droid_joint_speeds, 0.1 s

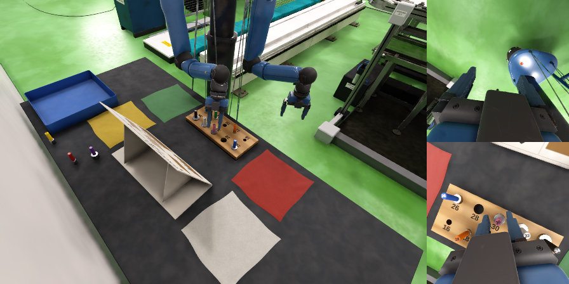R joints -46 9 103 -19 -93 42, 460 76 74, 46 0 -89, 0 -100 0, 38. L joints 53 -10 121 0 -111 -53, 250 440 32, 0 0 -100, 0 -100 0, 94. Torso joints 725. Base. Camera 1181 192 786, -65 -11 -75, -20 98 3

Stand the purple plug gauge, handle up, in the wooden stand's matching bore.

[0.00, 0.11, 0.25, -0.01, -0.34, -0.12, 0.60, 0.00, 0.00, 0.00, 0.00, 0.00, 0.00, 0.00, -0.001, 0.000, 0.000, 0.00]
